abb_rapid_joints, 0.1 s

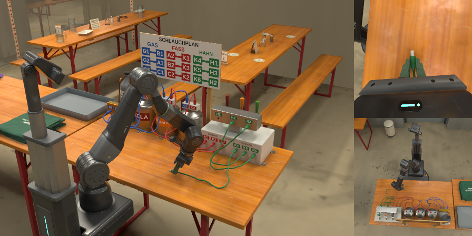R joints 29 43 90 21 66 -142, 426 -190 34, -8 42 -91, 98 20 0, 14. Torso joints 374. Base. Camera -946 -1060 1099, 76 48 -43, 53 -85 -1
MoveAbsJ [28.9,42.7,89.7,20.8,65.7,-141.9], vmax, fine, tool0;
g_MoveTo 14.1;
Set_torso [373.7];
Set_base [0.0,0.0,0.0];

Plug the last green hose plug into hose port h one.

MoveAbsJ [30.1,37.6,89.2,21.2,70.0,-137.2], vmax, fine, tool0;
g_MoveTo 0.1;
Set_base [-0.1,0.1,0.0];
